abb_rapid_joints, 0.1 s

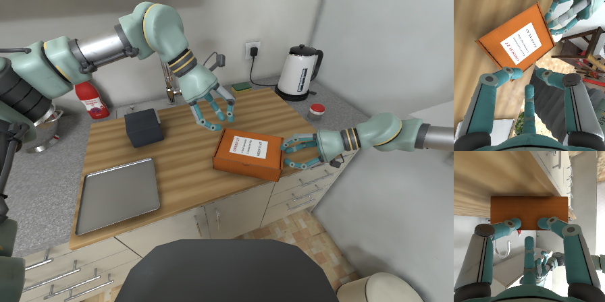R joints 105 62 -127 106 -32 36 26, 492 -192 98, 20 82 -54, -78 47 42, 34, tips 0 -25 147, 22 13 147, -22 12 147. L joints 99 28 -83 91 -90 90 -68, 501 10 220, -9 -51 -86, -23 -83 52, 28, tips 0 22 146, 19 -11 146, -19 -11 146. Torso joints 398. Base. Head 0 47. Camera 106 -1 523, 68 0 -73, 0 -100 0
T_ROB_R: MoveAbsJ [104.6,62.2,-126.8,106.0,-31.8,35.9,26.2], vmax, fine, tool0;
T_ROB_R: g_MoveTo 33.9;
T_ROB_R: Set_thumb [0.0,-24.9,146.7];
T_ROB_R: Set_index [21.8,12.6,146.9];
T_ROB_R: Set_middle [-21.6,12.1,147.0];
T_ROB_L: MoveAbsJ [99.1,28.3,-83.5,91.1,-89.7,89.6,-67.7], vmax, fine, tool0;
T_ROB_L: g_MoveTo 28.4;
T_ROB_L: Set_thumb [0.0,22.0,146.4];
T_ROB_L: Set_index [19.3,-11.2,146.3];
T_ROB_L: Set_middle [-19.3,-11.2,146.3];
Set_torso [398.2];
Set_base [0.0,0.0,0.0];
Set_head [0.0,46.9];

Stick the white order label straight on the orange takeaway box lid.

T_ROB_R: MoveAbsJ [104.5,62.3,-126.7,105.9,-31.8,36.1,26.0], vmax, fine, tool0;
T_ROB_R: g_MoveTo 34.2;
T_ROB_R: Set_index [22.2,13.1,147.1];
T_ROB_R: Set_middle [-21.8,12.1,146.9];
T_ROB_L: MoveAbsJ [102.1,34.7,-83.0,93.3,-87.6,94.5,-72.4], vmax, fine, tool0;
T_ROB_L: g_MoveTo 29.2;
T_ROB_L: Set_thumb [0.0,22.1,146.4];
T_ROB_L: Set_index [19.6,-11.3,146.5];
T_ROB_L: Set_middle [-19.5,-11.3,146.4];
Set_base [0.0,0.2,0.0];
Set_head [-0.2,46.9];
